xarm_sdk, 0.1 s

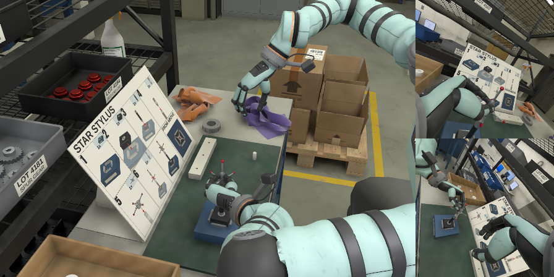R 418 -151 1143, 0 0 -100, 82 58 0, 28, tips 12 19 104, 20 59 105, 6 60 105. L 454 -7 1042, 19 -94 -28, -98 -20 0, 0, tips 13 -30 104, 14 -47 105, 6 -38 53. Base. Camera 284 649 1649, 24 -77 -59, -96 -28 -2
right.set_servo_cartesian([418.0, -151.5, 1142.7, 180.0, 0.0, 125.3])
right.set_gripper_position(294)
right.move_thumb(12.2, 19.2, 104.4)
right.move_index(19.8, 59.5, 104.9)
right.move_middle(5.8, 59.9, 104.8)
left.set_servo_cartesian([454.1, -6.5, 1042.0, -180.0, -73.9, -78.7])
left.set_gripper_position(0)
left.move_thumb(13.2, -30.3, 103.8)
left.move_index(13.8, -46.6, 104.9)
left.move_middle(5.7, -38.2, 52.8)
base.move(0.0, 0.0, 0.0)

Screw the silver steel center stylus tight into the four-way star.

right.set_servo_cartesian([417.8, -151.8, 1142.6, 180.0, 0.0, 125.3])
right.set_gripper_position(297)
right.move_thumb(12.4, 19.3, 104.4)
right.move_index(19.9, 59.7, 104.7)
right.move_middle(5.8, 60.4, 104.9)
left.set_servo_cartesian([454.7, -6.3, 1042.4, -179.5, -74.0, -84.6])
left.set_gripper_position(4)
left.move_thumb(16.9, -59.3, 88.1)
left.move_index(19.8, -17.3, 87.1)
left.move_middle(5.7, -37.6, 53.3)
base.move(0.1, 0.2, 0.0)
